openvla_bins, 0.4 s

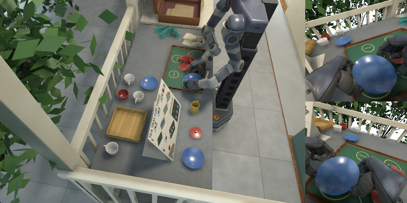R 317 -209 1638, -9 86 51, -98 -18 12, 40, tips 14 10 124, 14 88 125, 6 44 73, -10 40 64, -21 39 58. L 293 -120 1577, 9 18 98, 98 17 -12, 39, tips 13 -11 124, 14 -86 125, 6 -44 73, -9 -40 65, -21 -39 59. Base. Camera 1270, 0 -57 -82

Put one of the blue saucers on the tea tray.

128 130 131 128 128 128 101 128 128 128 128 128 128 128 128 128 128 128 128 128 128 128 128 131 131 128 128 128 94 128 128 128 128 128 128 128 128 128 128 128 128 128 128 128 128 128 128
